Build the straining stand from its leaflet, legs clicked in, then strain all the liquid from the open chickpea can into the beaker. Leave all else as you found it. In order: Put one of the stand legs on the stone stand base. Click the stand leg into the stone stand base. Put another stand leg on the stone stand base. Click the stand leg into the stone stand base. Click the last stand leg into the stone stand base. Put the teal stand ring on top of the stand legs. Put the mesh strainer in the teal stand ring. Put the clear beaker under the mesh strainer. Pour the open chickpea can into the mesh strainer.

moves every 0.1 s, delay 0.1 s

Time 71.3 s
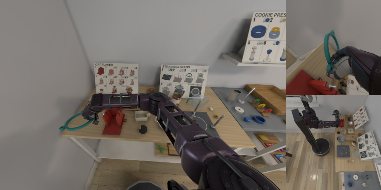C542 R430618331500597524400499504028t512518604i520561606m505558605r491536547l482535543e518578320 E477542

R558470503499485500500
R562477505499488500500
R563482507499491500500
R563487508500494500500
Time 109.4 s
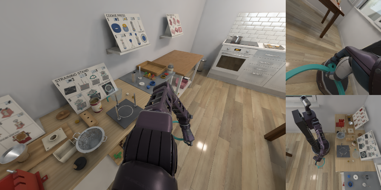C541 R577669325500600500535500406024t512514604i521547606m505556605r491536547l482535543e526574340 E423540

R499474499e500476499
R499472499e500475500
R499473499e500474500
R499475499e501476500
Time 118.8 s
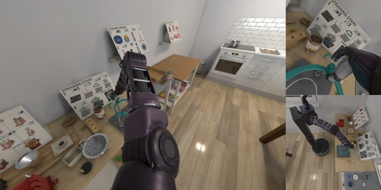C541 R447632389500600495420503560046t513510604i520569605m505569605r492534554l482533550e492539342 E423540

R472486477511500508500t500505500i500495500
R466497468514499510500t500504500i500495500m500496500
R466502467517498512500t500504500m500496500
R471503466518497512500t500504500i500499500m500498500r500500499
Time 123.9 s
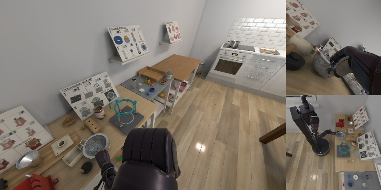C540 R435663302457571556456429555013t513526604i520552605m505553605r492534555l482533550e528629278 E423540

Rt500503500i500495500m500495500
Rt500503500i500495500m500495500
Rt500504500i500494500m500495500
Rt499500500i500498500
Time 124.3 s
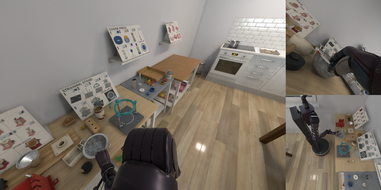C540 R435663302457571556456429556005t513529604i520547606m505547606r492534555l482533550e528629278 E423540

Rt500507498i499496498m500497498
Rt501514494i498494496m500495496r500500498l500500498
Rt502519492i498492496m500494495l501500498
Rt502517493m499493496r500500497
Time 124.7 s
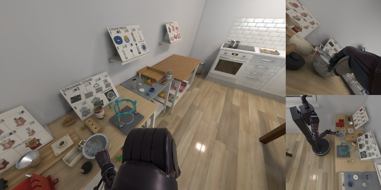C540 R435663302457571556456429556002t513530604i520545605m505545605r492534555l482533550e528629278 E423540

Ri498492497m499491496l501500498
Rr500500498
Rr500500498l500500498
hold
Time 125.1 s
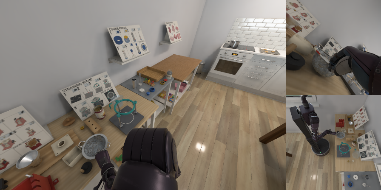C540 R435663302457571556456429556001t512532603i520545605m506546605r492534552l483533547e528629278 E423540

R500493499r500500498l500500498
R500482499
R499469503t503515494r500500498l500501498
R497459511
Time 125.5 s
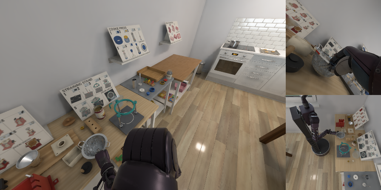C540 R435661302457571555456430556001t512532603i519545605m506545605r492533550l482533545e529629278 E423540

R495454522501499501500
R493453531501497501500m499491495r500501499l500501499e502494530
R493452538501495501500e502489542
R494452541501493500500e503483550
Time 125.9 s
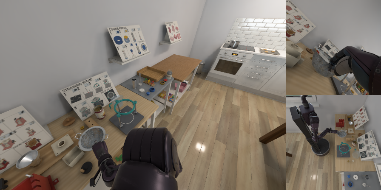C540 R433645309456571555456429555001t513532604i519545605m506545605r492534548l482534544e531627284 E423540

R497452541501490501500e508474556
R501453542501488501500r500501499e514463562
R506455545501485501500
R510460548501483501500
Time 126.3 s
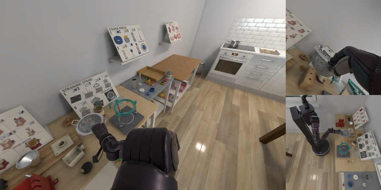C540 R432627325449570550450429549001t513532604i519545605m507545605r492535548l482535543e534618304 E423540

R515466550500481501500
R519474551500480501500
R524482551501479501500
R529489553501479501500
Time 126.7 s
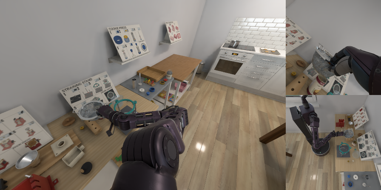C541 R437614343438570536440429536001t513532604i519545605m507545605r492535547l482535543e545594321 E423540

R535496552501479501500i499493497m498490494r499501500
R540501550501480500500
R544506546501480500500
R547507540500481500500
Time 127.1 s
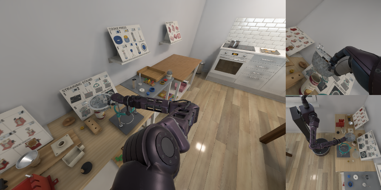C541 R449612362430569518433428517000t513532604i520545605m508545605r491536547l482535543e552587320 E423540

R551506532500482501500
R554502525500483501500
R552503516501486500500
R544509507501489498500
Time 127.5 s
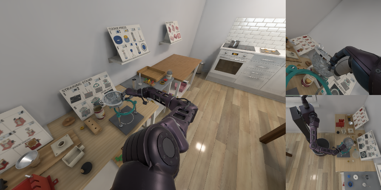C541 R469614375427569501431427501000t513532604i520545605m508545605r491536547l482535543e550587322 E423540

R529517501500493496500
R514524498500496496500
R503522498500498496500
R498513498t503516494i498494498m497489494
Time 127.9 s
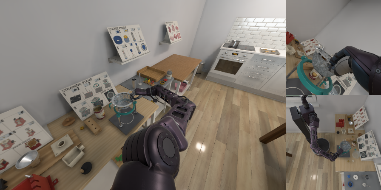C541 R482619377430571494429430494000t513532604i520545605m508545605r491536547l482535543e548586324 E423540

hold
hold
hold
hold
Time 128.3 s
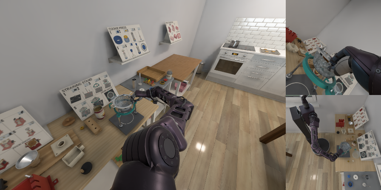C541 R482623377431573494428431493001t514532604i520545605m508544605r491536547l482535543e547587324 E423540

hold
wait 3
R498504499501500498500
R498509498501499495500
R497513498502498493500
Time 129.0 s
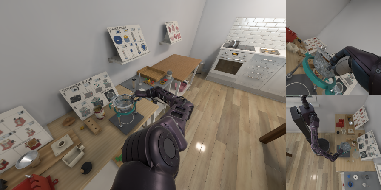C541 R482623377432573494427432493001t514532604i520545605m507544605r491536547l482535543e547587324 E423540

R498513498502498493500
R498513498502498493500
R498512498502499494500
R498508498501499496500
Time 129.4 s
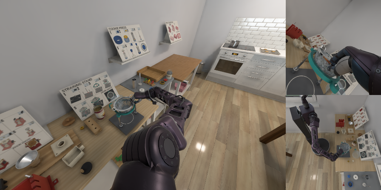C541 R482629377439579494422439489001t514532604i520545605m507544605r491536547l482535543e546586326 E423540

hold
hold
hold
R500498499t501512496i499495498m497492496
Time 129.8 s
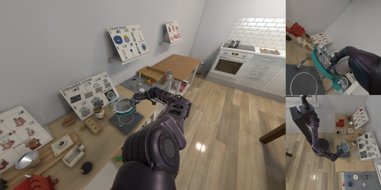C541 R481631377442581494420442488001t514532604i520545605m507544605r491536547l482535543e545586326 E423540

R501497499t500504499i500498500m499498499
R502496499t500499500i500501500m501501500
R502496499t500497500i500503500m502503500
R502496499t500495499i500505499m501505499
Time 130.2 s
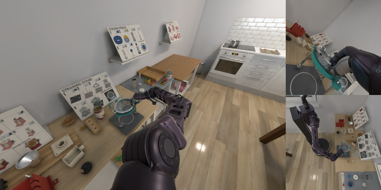C541 R482630377442581494420442488003t514530604i520547606m507545605r491536547l482535543e545585326 E423540

R503496499t499490500i500511499m501512499r500500501l500500502
R506496500t499490500i500509500m499510500r500498505l500499503
R510496500t499491500i500505500m498506500r500499504l501498505
R515494500t499495500m498501501
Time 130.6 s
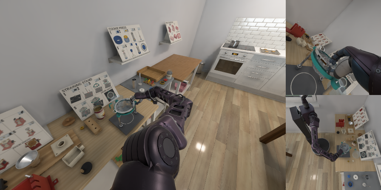C541 R484629377442581494420441488022t513521604i520556605m508555604r491535549l482535544e546585326 E423540

R519492500t500502500m498500500r501499503l500500502
R523488501t500505500l500500501
R523487501m499500500r500499503l500500501
R516490501l500500501
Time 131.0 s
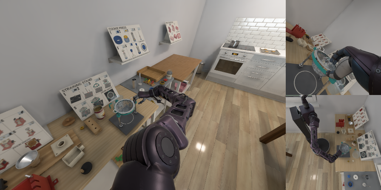C541 R491626378442581494420442488024t513519604i520556605m506557605r492534553l482533548e549583325 E423540

Rl500500501
hold
Rl501500501
hold
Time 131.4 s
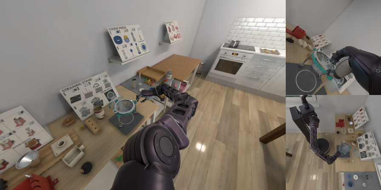C541 R495624378442581494420441488022t513522604i520556605m505557605r492533555l482533549e550581325 E423540

B502497496
B508487485
B515474471
R498502503500500499500 B522462459
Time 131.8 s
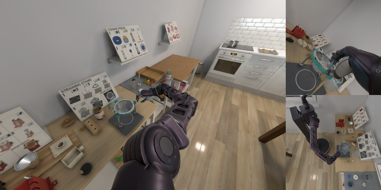C540 R495623379442581494420441488022t513522604i520556605m505557605r492533555l482533550e549581326 E423540

R498502504 B525456452
B525456450
B522462456
B516473469
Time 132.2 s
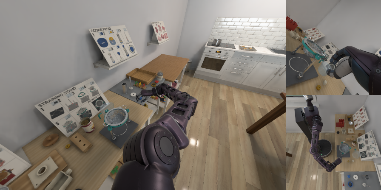C541 R495624378442582494419442488022t513522604i520556605m505557605r492533555l482533550e550581324 E423540

B508487486
hold
hold
hold
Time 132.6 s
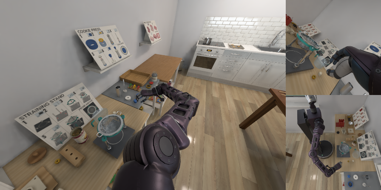C541 R495624377442582494419442488022t513522604i520556605m505557605r492533555l482533550e551581323 E423540

hold
hold
hold
hold
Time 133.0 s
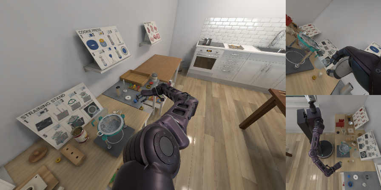C541 R495624378442581494419442488022t513522604i520556605m505557605r492533555l482533550e550581325 E423540

hold
hold
hold
hold
R499504499e498505501
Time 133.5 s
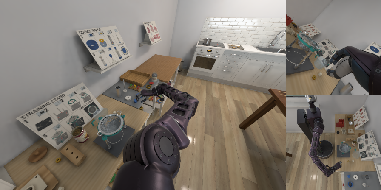C541 R495624378442581494419442488022t513522604i520556605m505557605r492533555l482533550e550581325 E423540

R499512499e498513501
R499520499e498521501
R498522499e499523501
R498518499e499520501
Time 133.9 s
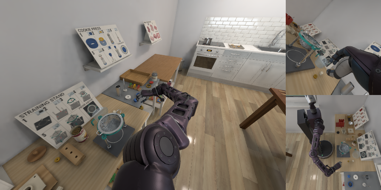C541 R495624378442581494419442488022t513522604i520556605m505557605r492533555l482533550e550581325 E423540

R499510499
R499503498
hold
hold
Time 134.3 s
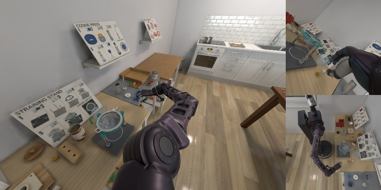C541 R495624378442581494419442488022t513522604i520556605m505557605r492533555l482533550e550581325 E423540

hold
hold
R489500506499500499500t500497500i500503500m500503500
R477501512498499497500
R460502516498497495500
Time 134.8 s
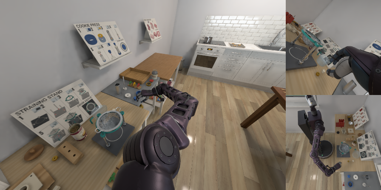C541 R494624379442582494419442488023t513521604i520557605m505557605r492533555l482533550e549581325 E423540

R448504515500495494500
R440504510503492493500
R438504504505490493500
R439503499507489493500
